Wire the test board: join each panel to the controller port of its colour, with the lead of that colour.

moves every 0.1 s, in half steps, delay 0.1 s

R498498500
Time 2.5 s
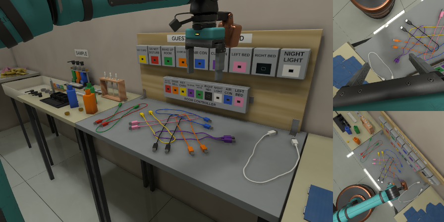C523 R525539397500600500448500585110

R499506512503504497500
R501520531504510491460
R506538559507520485460
R509554582511528480460
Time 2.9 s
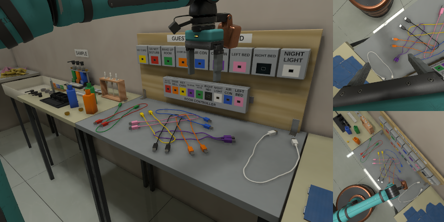C523 R525540400503600501451500587094

R509564598512532474460
R510568605512534472500
R509568606511536470500
R511570607511536470500
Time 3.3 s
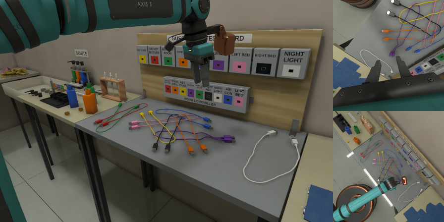C523 R527551415517598505467501594043

R511570607509536469500
R512570605507536469500
R512568605505536468500
R510568603505536470500
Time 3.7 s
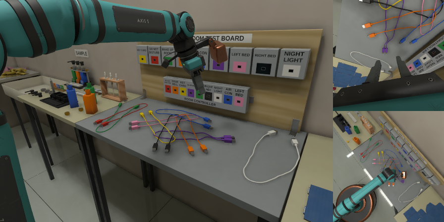C523 R529564435536593503490501600043

R510568603503536470500
R511568601501536469500
R515570598499536469500
R518572594497534469500
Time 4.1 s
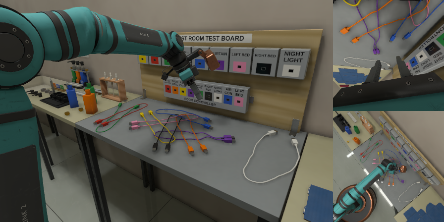C523 R531574449550587495508501600043

R523574589495534468500
R528576586494536470500
R532576577492534472500
R534574567491532474500
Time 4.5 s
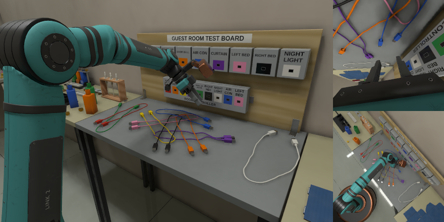C523 R535586464561577482528500596043

R532560552493526478500
R525544536496520483500
R516526520496512489500
hold
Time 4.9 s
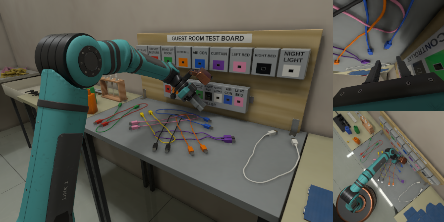C523 R540596473567568470542500591043

R504504501
hold
R500498498
hold
hold
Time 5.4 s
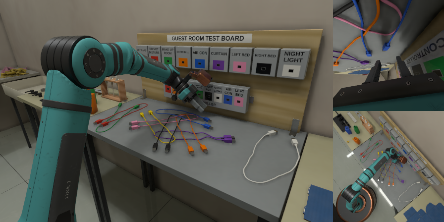C523 R541598474567567468543500590043

hold
hold
R499494496
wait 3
R501498496
R508508493497498495500
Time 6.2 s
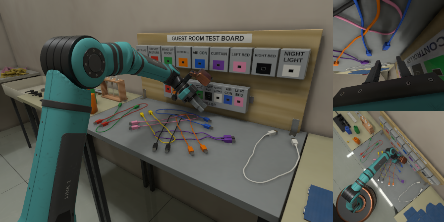C523 R541597474567567468543500590043

R514520491494496489500
R523536487494494482500
R526544485492492480500
R521546486493492484500
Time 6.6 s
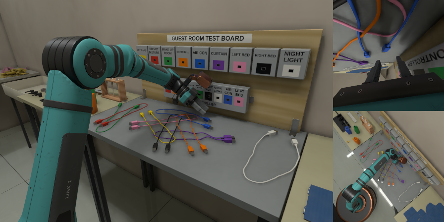C523 R543601472572562468541500591043

R514540491494494489500
R507530495
R503522497
R500512498
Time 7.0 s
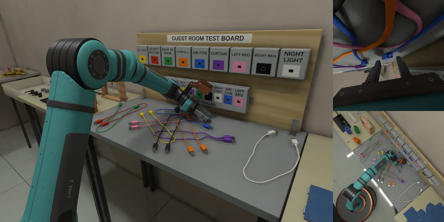C523 R546609471577556468538500592043

hold
R498500498
R498498498500500500460
R498498498500500500460
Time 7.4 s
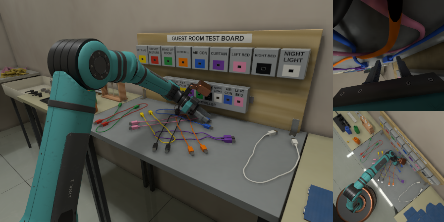C523 R546610471577556468538500592043

R500498498500500500465
hold
hold
hold
hold
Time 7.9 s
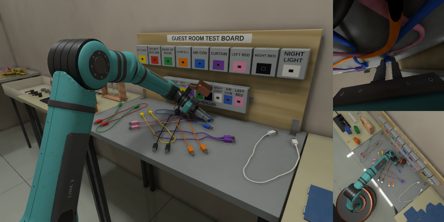C523 R546610471577556468538500592016

hold
R491478486502496500500
R483460476502490500500
R475440466502476500500
R473436463500464500500
R473434465500456500500
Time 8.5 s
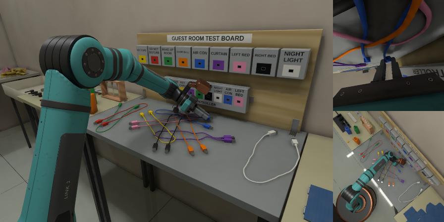C523 R543604468579556474531500595016

R477434464500452500500
R479436465502448500500
R481436463502448500500
R486438462502448500500
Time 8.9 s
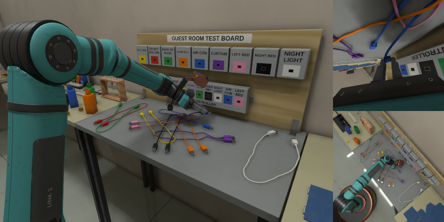C523 R540595463583556493508500600016

R493438459500448500500
R506444456500448500500
R516448456500448500500
R533460462502448500500
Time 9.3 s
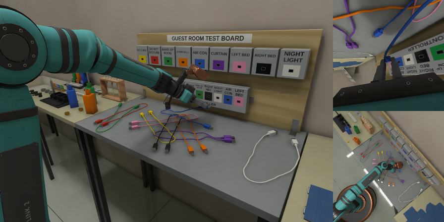C523 R539586457581556517479501598016

R546472469502450500500
R552486485502452500500
R554492498502456500500
R549498509500460498500
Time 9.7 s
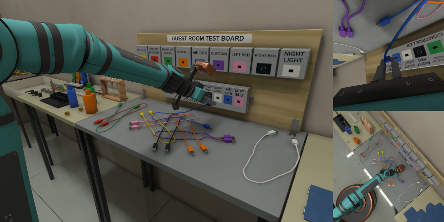C523 R545581452572557539452500588016

R542500515500466498500
R535502520500470498500
R528502521500476498500
R524502520502478498500
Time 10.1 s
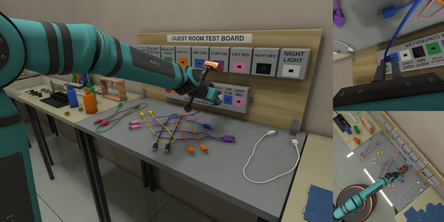C523 R552582455563557553435500576016

R522506521500480500500
R523506524500478500500
R524508530500478500500
R526508532502482498500
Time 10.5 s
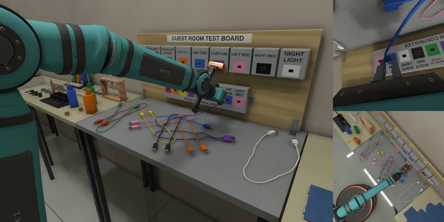C523 R556583458556557560427500568016

R524508530502488498500
R518502520
R510502512
R503498505
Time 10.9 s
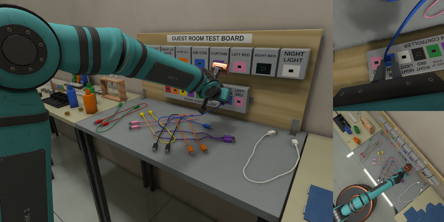C523 R561585463551556565421500562016

hold
hold
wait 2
R503498505
R508500510502500498500
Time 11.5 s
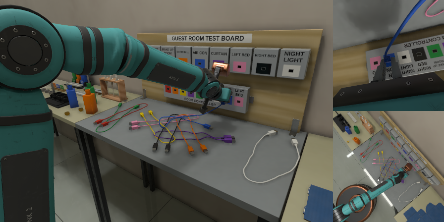C523 R561585464551556565421500562016

R513500517503500497500
R514500519505500497500
R512498519
R511496515502500498500
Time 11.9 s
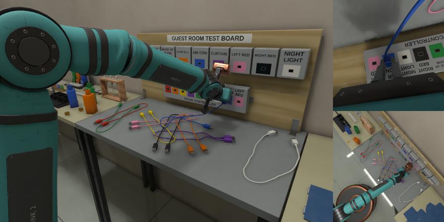C523 R563585467552554566421500562016

R508496510
R507496508
hold
hold
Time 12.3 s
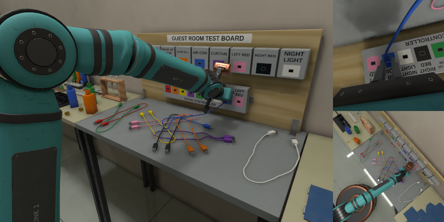C523 R565585469552554566421500562016

hold
hold
R505496507502500498500
R510496512
R514496519
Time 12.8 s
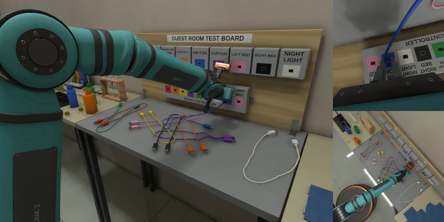C523 R565585469552553567421500562016

R516494522503500497500
R512496521507498495500
R509496516512498492500
R509496514512500490500
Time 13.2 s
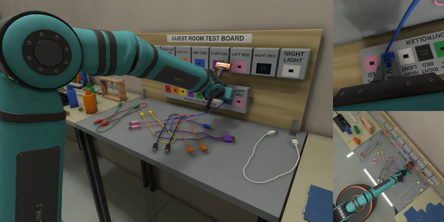C523 R566585471552552568421500561016

R507496514505500495500
R508496512496500501500
R508496512490500506500
R508494512490500508500
